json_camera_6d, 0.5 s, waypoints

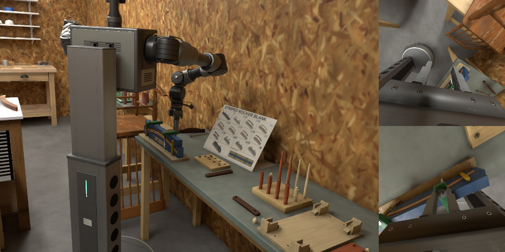R -77 15 1862, -5 96 27, 25 27 -93, 22. L -493 -219 2028, -5 96 27, 66 -17 73, 48. Base. Camera 667, 5 -96 -27
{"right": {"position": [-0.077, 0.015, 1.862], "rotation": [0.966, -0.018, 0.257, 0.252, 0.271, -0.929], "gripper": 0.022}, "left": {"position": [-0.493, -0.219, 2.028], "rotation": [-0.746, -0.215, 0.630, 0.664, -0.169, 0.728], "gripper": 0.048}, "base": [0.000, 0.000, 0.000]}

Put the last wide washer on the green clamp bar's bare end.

{"right": {"position": [-0.077, 0.015, 1.862], "rotation": [0.966, -0.018, 0.257, 0.252, 0.272, -0.929], "gripper": 0.036}, "left": {"position": [-0.493, -0.219, 2.028], "rotation": [-0.746, -0.215, 0.630, 0.664, -0.169, 0.728], "gripper": 0.048}, "base": [0.000, 0.000, 0.000]}
